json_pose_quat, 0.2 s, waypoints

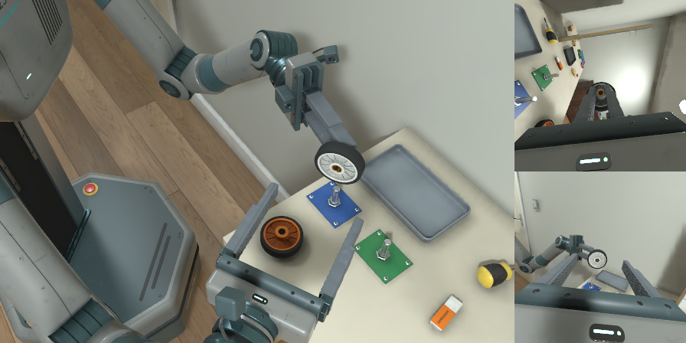R 613 -247 1030, 29 95 -5, 96 -29 -1, 109. L 649 -102 986, 56 -83 3, -1 3 100, 23. Camera 614 -619 1619, -12 58 -81, 98 18 -1
{"right": {"position": [0.613, -0.247, 1.030], "rotation": [0.411, -0.584, -0.430, -0.553], "gripper": 0.109}, "left": {"position": [0.649, -0.102, 0.986], "rotation": [0.686, 0.666, 0.206, 0.209], "gripper": 0.023}}

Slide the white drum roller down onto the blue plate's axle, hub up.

{"right": {"position": [0.606, -0.267, 1.012], "rotation": [0.339, -0.660, -0.481, -0.468]}, "left": {"position": [0.649, -0.092, 0.980], "rotation": [0.583, 0.756, 0.132, 0.267], "gripper": 0.000}}
